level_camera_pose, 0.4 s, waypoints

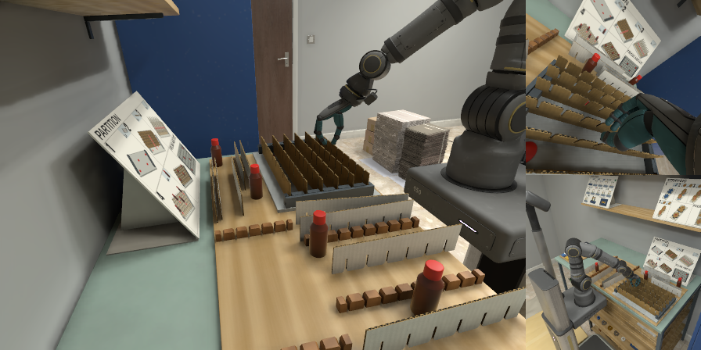R 170 276 761, 3 100 -2, -97 4 26, 11, tips 12 28 104, 18 51 105, 4 51 105. Base. Camera 402, -2 44 90, 100 5 0
R542569440503600498403504526011t500500500i500500500m500500500 B500500500

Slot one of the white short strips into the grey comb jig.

R537571420501600497426503567011
